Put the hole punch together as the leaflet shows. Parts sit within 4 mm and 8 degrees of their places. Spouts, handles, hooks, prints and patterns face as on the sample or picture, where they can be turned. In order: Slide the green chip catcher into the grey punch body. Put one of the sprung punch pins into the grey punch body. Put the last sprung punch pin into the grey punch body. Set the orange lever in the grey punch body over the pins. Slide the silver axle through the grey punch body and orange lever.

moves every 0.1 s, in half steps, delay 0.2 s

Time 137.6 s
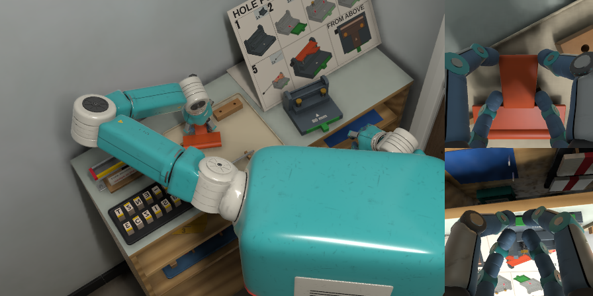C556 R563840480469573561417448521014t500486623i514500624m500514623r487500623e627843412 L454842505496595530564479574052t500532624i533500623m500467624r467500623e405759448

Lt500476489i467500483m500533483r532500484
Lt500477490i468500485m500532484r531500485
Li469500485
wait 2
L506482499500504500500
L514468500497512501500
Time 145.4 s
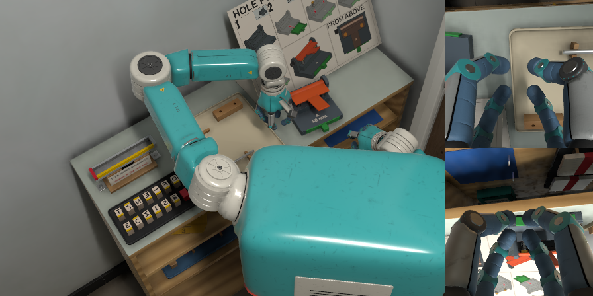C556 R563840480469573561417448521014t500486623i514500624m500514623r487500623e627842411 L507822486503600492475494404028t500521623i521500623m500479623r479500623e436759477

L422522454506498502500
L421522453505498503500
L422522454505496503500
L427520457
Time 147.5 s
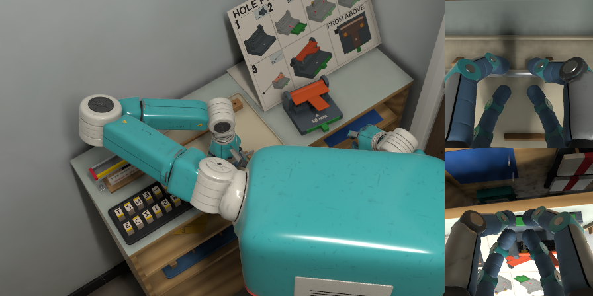C556 R563840480469573561417448521014t500486623i514500624m500514623r487500623e627843412 L474842467500600500477500403028t500521623i521500623m500479623r479500623e407765452

hold
Lt500497500i495500500m500504500r504500500
Lt500496500m500505500r505500500
Lt500496500i494500500r505500500
Lt500496500i494500500m500505500r505500500
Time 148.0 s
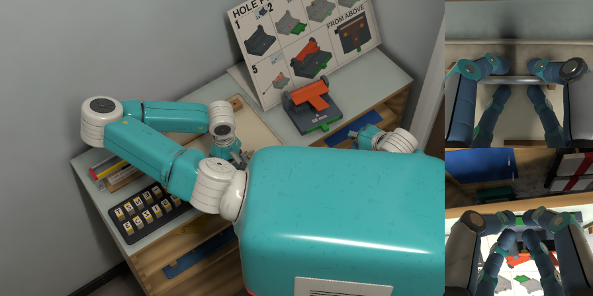C556 R563840480469573561417448521014t500486623i514500624m500514623r487500623e627843412 L474844468500600500477500403027t500520623i521500623m500480623r479500623e407767452

Lt500496500i494500500m500505500r505500500
Lt500496500i494500499m500505500r505500500
Lt500496501i494500500m500503500r506500500
Lt500496500i499500499m500500499r501500499
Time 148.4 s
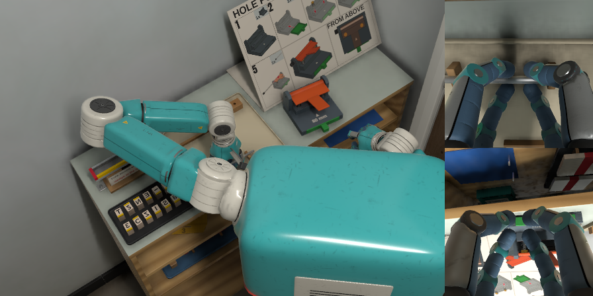C556 R563840480469573561417448521014t500486623i514500624m500514623r487500623e627843412 L474844468500600500477500403017t500515623i514500624m500485623r485500624e407766452

Lt500499499i495500498m500505498r505500498
Lt500496497i490500494m500511495r510500495
Lt500494496i488500494m500513494r513500494
Lm500511495r511500494
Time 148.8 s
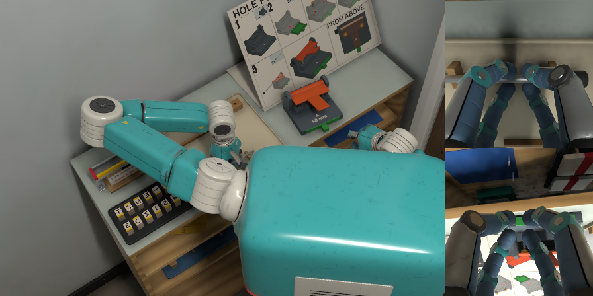C556 R563840480469573561417448521014t500486623i514500624m500514623r487500623e627843412 L474844468500600500477500403013t500512624i512500624m500486624r486500624e407766452

Li489500494
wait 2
L502484501
L505470508
L516462530502502501500
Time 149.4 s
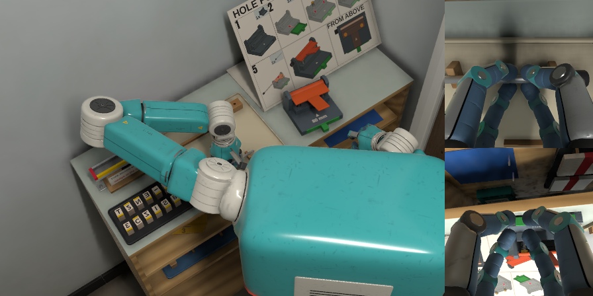C556 R563840480469573561417448521014t500486623i514500624m500514623r487500623e627843412 L474844468500600500477500403010t500511622i511500623m500488623r488500623e407766452

L531464556500506500500
L541466572499508502500
L546468580500510500500
L546470583500512500500e552500553
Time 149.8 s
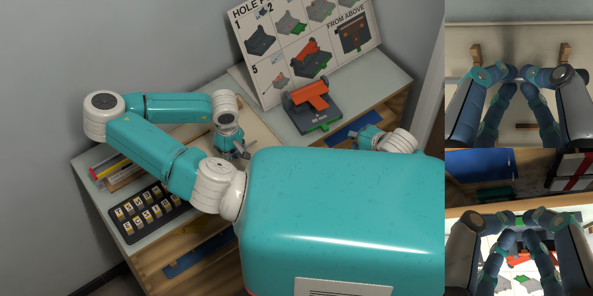C556 R563840479469573561417448521014t500486623i514500624m500514623r487500623e627843412 L477837474500600500475500403010t500511622i511500623m500488623r489500623e410765456

L545472582500510500500e555498550
Re500502500 L544476576502508501500e552498546
L539478568502508501500r508500496
L530482553
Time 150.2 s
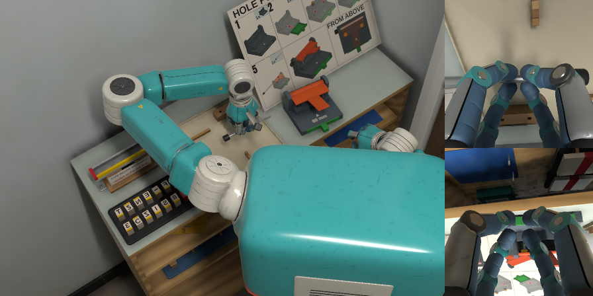C556 R563840480469573561417448521014t500486623i514500624m500514623r487500623e627842411 L488831494500600499468499405010t500511622i511500623m500488623r489500623e424765470

L520486535501502498500
L509492515
hold
hold
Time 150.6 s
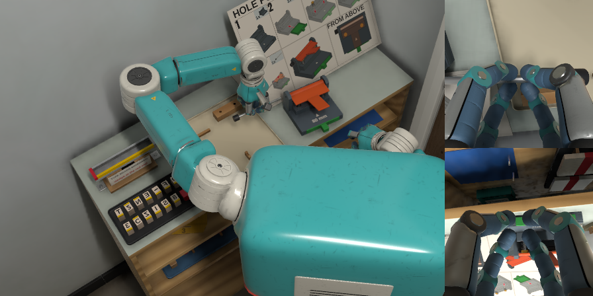C556 R563840480469573561417448521014t500486623i514500624m500514623r487500623e627842411 L494828504500600499465499406010t500511622i511500623m500488623r489500623e429765474

hold
R506494513t500505500i495500500m500495500r505500500 L502504501
R512490529498500499500 L505512503499500502500
R521486552t500501500i497500499m500498499r502500499 L507516504
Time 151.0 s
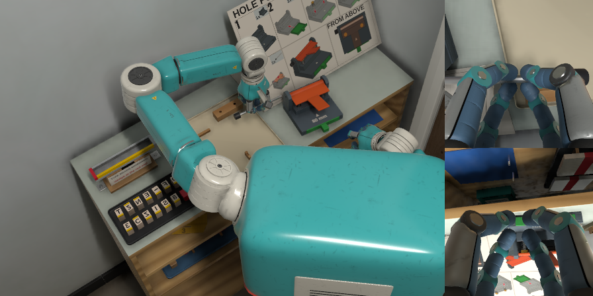C556 R563840481469573561417448521013t500487623i513500624m500513623r487500623e627842412 L494828505500600500465500407010t500511622i511500623m500488623r489500623e430765474

R523482570496498499500t500506497i490500495m500490495r510500495 L508514503501502503500
R523478586494498498500t500501500i498500500m500499500r501500500 L509506504
R518474593494498498500i500500501 L509500504500500500500m501510495
R506472597491496499500 L509498504m501510495
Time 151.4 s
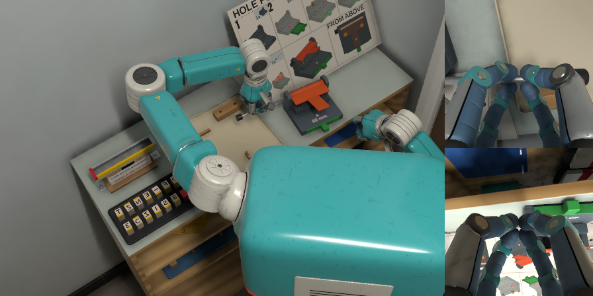C556 R567838493469575559417449522003t500491622i508500622m500508622r493500622e628839419 L496832505499600499464499407010t500511622i511500623m500488623r489500623e432767475

R494472597491496499500 L511496502m501510495
R475474593492498497500 L512496503m501510495r508500497
R458478587492498497500 L512496503m501510495
R450484577494498498500 L514496504m502510495r508500496
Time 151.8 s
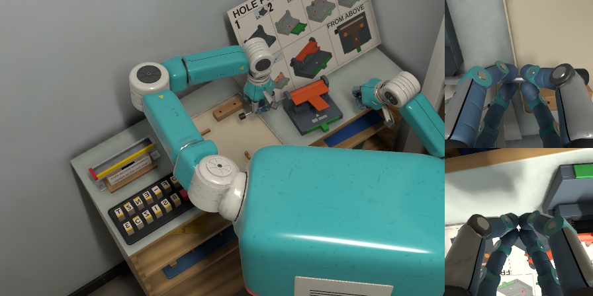C556 R568833514469579553415452523005t500491623i509500623m500509623r491500623e626829436 L498832507499600499464499407010t500511622i511500623m500488623r489500623e434768476

R450494565496498499500 L516496505m502510495
R466506545 Lm502510495
R481516526498500499500 Lm502509495
R492512509 Lm502509495
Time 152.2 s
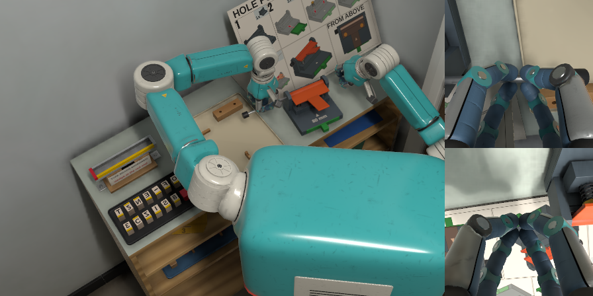C556 R557831529469582549414454523005t500491623i509500623m500509623r491500623e615816449 L500832508499600499464499407009t500511622i511500623m500488623r489500623e436768478

Lm502510495
R501498498 Lm502509495
Lm502509495
Lm502509495
Lm502509495
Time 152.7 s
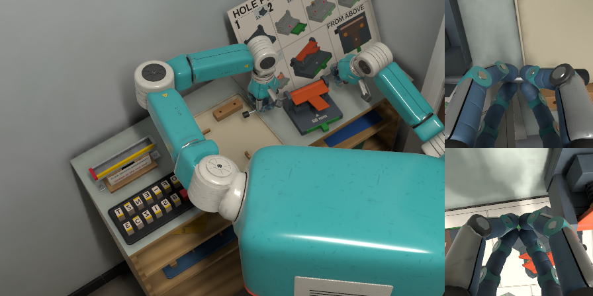C556 R555834532470582548414455524005t500491623i509500623m500509623r491500623e612814451 L501832508499600499464499407009t500511622i511500623m500488623r489500623e437768478

R496496495 Lm502509495
R485496490500498500500 Lm502509495
R477496485 L507496500m502509495
R477496485500498500500 L514496504m502509495
R482496488 L522496507m502509495
